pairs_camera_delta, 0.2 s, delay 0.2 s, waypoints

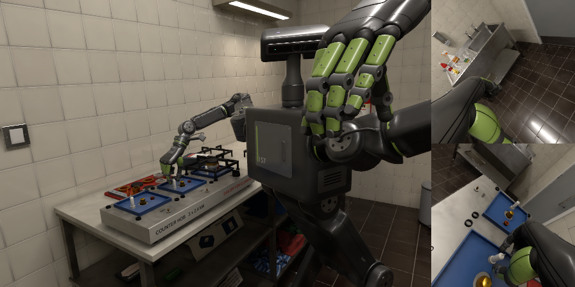R -169 148 1157, 3 98 19, -61 16 -78, 13, tips 15 27 124, 15 67 125, 7 42 73, -10 40 66, -22 40 58. L 149 -28 312, 6 98 21, 88 -15 44, 96, tips 15 12 123, 21 -106 124, 4 -106 125, -13 -107 122, -28 -104 102. Base. Camera 1350, -6 -98 -21

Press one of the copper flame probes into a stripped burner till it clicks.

R: position x=-22 y=-43 z=-2 rotation rx=+0.4 ry=+0.2 rz=-0.7 grip=-1 thumb thumb_x=+0 thumb_y=+0 thumb_z=+0 index index_x=-1 index_y=+0 index_z=-1 middle middle_x=-1 middle_y=+1 middle_z=+2 ring ring_x=+0 ring_y=+0 ring_z=+0 little little_x=+0 little_y=+0 little_z=+0 | L: position x=+0 y=+0 z=+0 | base forward=+0 left=+0 turn_left=+0.0
